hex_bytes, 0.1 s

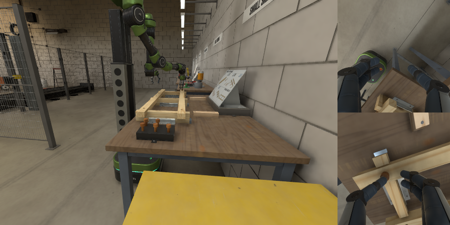R 153 194 1632, -2 100 -6, -31 -6 -95, 29, tips 0 -23 145, 12 23 147, -12 23 147. L -178 159 1967, 0 100 0, 91 0 41, 60, tips 0 39 146, 12 -38 146, -12 -38 147. Base. Camera 306, 0 29 96, 100 -1 0

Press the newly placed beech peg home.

80E85877C7FD7F4819BD08008008008008008008008008007FF805801800800800851800800800800800800800800800800800800
